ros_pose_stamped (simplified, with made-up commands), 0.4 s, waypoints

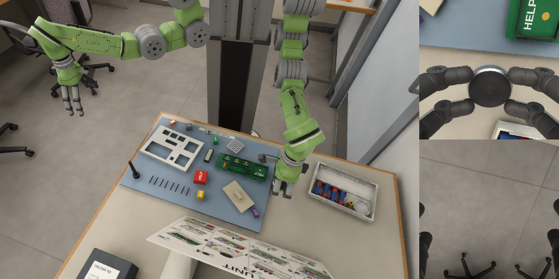R 335 -522 946, 0 0 -100, 99 11 0, 126, tips 18 -74 147, 18 74 147, -18 74 147, -18 -74 147. L 513 217 857, 2 -1 -100, -100 9 -2, 30, tips 19 23 131, 18 -22 131, -18 -22 131, -18 23 131. Base. Camera 908 64 1579, -59 -11 -80, -18 98 0
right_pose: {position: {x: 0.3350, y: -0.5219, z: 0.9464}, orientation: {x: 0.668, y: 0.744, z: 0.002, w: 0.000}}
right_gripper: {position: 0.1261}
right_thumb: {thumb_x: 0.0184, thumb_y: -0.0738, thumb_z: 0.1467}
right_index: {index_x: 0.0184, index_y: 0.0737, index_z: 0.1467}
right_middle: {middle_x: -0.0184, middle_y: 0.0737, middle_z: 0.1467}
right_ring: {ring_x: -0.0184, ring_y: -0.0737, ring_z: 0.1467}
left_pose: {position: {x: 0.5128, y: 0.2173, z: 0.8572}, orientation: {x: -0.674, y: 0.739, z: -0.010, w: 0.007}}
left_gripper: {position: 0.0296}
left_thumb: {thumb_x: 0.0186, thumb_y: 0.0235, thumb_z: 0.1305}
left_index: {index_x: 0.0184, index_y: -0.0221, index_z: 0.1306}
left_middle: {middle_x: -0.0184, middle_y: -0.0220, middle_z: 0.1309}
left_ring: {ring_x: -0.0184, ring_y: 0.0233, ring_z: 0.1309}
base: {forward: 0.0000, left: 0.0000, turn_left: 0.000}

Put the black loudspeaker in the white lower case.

right_pose: {position: {x: 0.3354, y: -0.5216, z: 0.9466}, orientation: {x: 0.668, y: 0.744, z: 0.001, w: 0.000}}
right_middle: {middle_x: -0.0184, middle_y: 0.0736, middle_z: 0.1467}
left_pose: {position: {x: 0.5189, y: 0.3820, z: 0.8584}, orientation: {x: -0.624, y: 0.780, z: -0.035, w: 0.029}}
left_gripper: {position: 0.0148}
left_thumb: {thumb_x: 0.0185, thumb_y: 0.0188, thumb_z: 0.1286}
left_index: {index_x: 0.0184, index_y: -0.0140, index_z: 0.1271}
left_middle: {middle_x: -0.0184, middle_y: -0.0132, middle_z: 0.1272}
left_ring: {ring_x: -0.0184, ring_y: 0.0135, ring_z: 0.1270}
base: {forward: 0.0001, left: 0.0000, turn_left: 0.000}
